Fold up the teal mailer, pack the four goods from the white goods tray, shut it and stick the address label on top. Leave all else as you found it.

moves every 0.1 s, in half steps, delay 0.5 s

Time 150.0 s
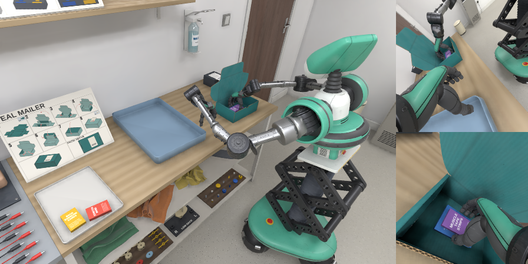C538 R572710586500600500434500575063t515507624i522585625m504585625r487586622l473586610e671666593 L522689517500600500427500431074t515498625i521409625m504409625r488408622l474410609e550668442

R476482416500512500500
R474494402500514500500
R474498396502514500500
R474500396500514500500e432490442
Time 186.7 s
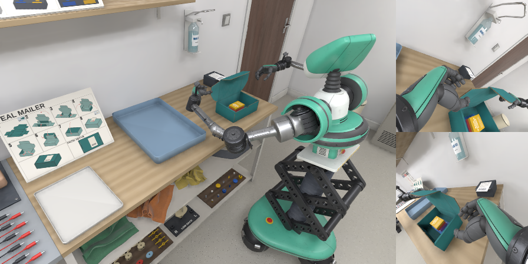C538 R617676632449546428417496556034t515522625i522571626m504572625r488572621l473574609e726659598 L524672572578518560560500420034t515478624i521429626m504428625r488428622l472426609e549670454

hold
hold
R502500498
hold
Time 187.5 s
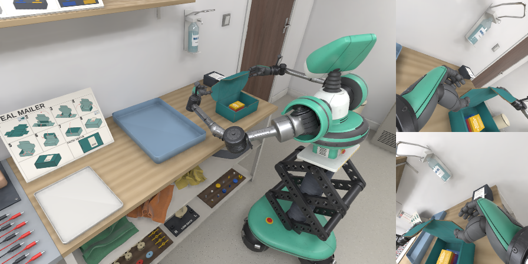C538 R602672636425517436435500576034t515522625i522571626m504572625r488572621l473574609e721668598 L524671571578518560561500420034t515478624i521429626m504428625r488428622l472426609e549670454

R462500465502504500500t500503500i500496500m500496500r500496500l500496500 L541500530500496500500t501491498i500504499m500502499r500504500l500505500e498496500
R480500480t500505500i500495500m500495500r499495500l500495500 L524498518t500498500i500503500m500503500l500503500
Ri500494500m500495500l500495500 Lt500498501i500504501m500504501r500506500l500505500
R500498500t500504500i500495500m500495500r500495500l500494500 Lt499500502i500503501m500503501r500506500l500506500
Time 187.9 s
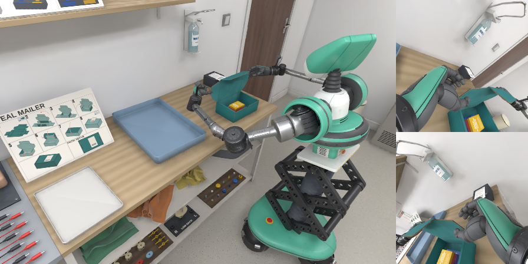C538 R600672635425517437436500577031t515524625i521569625m504571625r488570621l472572609e721668598 L526671573578518560561500421033t515477624i521430625m504428625r488430622l472427609e549670454

Rt500504500i500495500m500495500r500495500l500494500 Lt500498501i500505500m500504500r500506500
Rt500504500i500494500m500495500r500495500l500494500 Lt500495500i500507500m500505500r500506500l500506500
Rt500504500i500495500m500495500r500495500l500494500 Lt500494500i500506500m500505500r500506500l500506500
Rt500504500i500494500m500495500r500495500l500494500 Lt500494500i500506500m500505500r500506500l501506500
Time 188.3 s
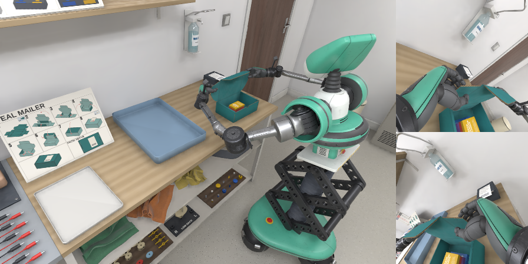C538 R592672628423518439438500578024t515528624i521566625m504567625r488567621l472569610e719669598 L534671579577517562563500422023t516471623i521434625m504431624r488433622l472431610e549670454

Rt500505500i500494500m500495500r500495500l500494500 Lt500495500i500507500m500505500r500506500l501506500
Rt500505500i500494500m500495500r500495500l500495500 Lt500494500i500507500m500505500r500506500l500506500
Rt500505500m500494500r500495500 Lt500494500m500505500
Rt500502499i500497499m500499500r500494500l501496499 Lt500499500m500505500r500501499
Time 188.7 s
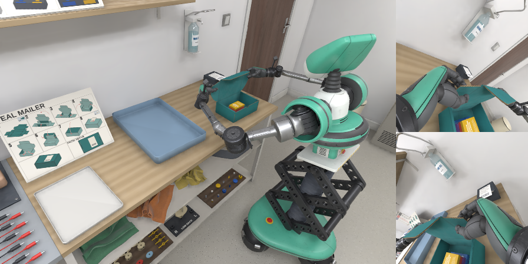C538 R592672628423518439438500578012t515533624i521559626m504561625r487561621l472562610e719668598 L534671579577518562563500422018t515470625i521439626m504435625r488440622l472437610e549670454

Rt500507497i499495498m500500499r500494500l501496499 Lm500505500
Rt501513495i499494497m500499498r501498499 Lt500494498i500505498m500501499r500502499l501501500
Rt501515494i499494497m500498498r501497499l500499500 Lt501481494i499510496m500502498r500502499l501504500
Rt501515495i500493498 Lt503470488i498516494m500504497r500503499
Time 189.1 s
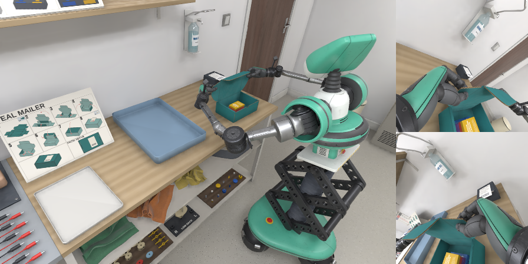C538 R592672628423518439438500578002t515538625i521553626m504555626r487555622l472555610e719668598 L534672579577518562563500422004t515464625i521446626m504442625r488447622l472445610e549670454

Rr500498499 Lt504466484i498519492m501506497r501504498
Rt501513496i499492497r500497499 Li498521491m501506497r501505498l501503499
Rm501498499 Li499522490
hold
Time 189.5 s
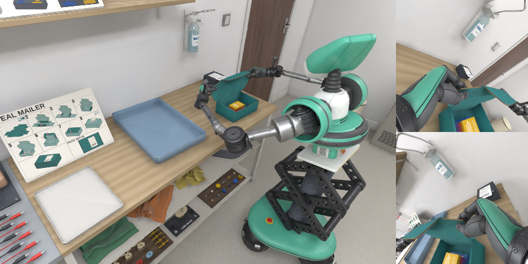C538 R592672628423518439438500578000t515537624i521551626m504553625r487551623l472551609e719668598 L534672579577518562563500422001t515464625i521448626m504447625r487447622l472447610e549670454

Li498520491
hold
hold
hold
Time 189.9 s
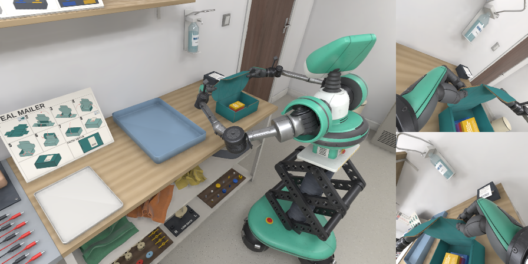C538 R592672628423518439438500578000t515538624i521552626m504553624r487551622l472551609e719668598 L534671579577518562563500422000t515460625i520448626m505447624r488448622l472450610e549670454

hold
Ri500492497m500498500r501496498 L502498500e509520505
Le515538511
Le519546514
Le520546516
Le522546520
Le527546526
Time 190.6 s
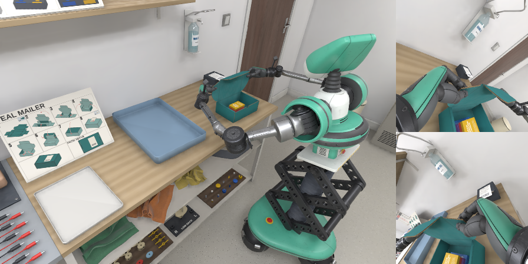C538 R592672628423518439438500578000t515539624i520552626m505553624r487551622l472551609e719668598 L534672579577517562563500422000t516461625i522449626m505448624r488449621l472450610e549670454

Le529544529
Lr500503499l502502499e531544533
Le525532528
Re495524492
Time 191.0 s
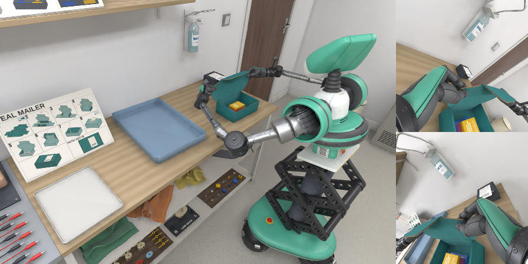C538 R592672628423518439438500578000t515538624i521552626m504552625r487551622l472551609e719668598 L534672579576517562563500422000t516461625i522449626m505448624r488449621l472451610e552679457

R500500498e491542487
R500500498498500500500e486550483
R500500498e484548481
Re480548480
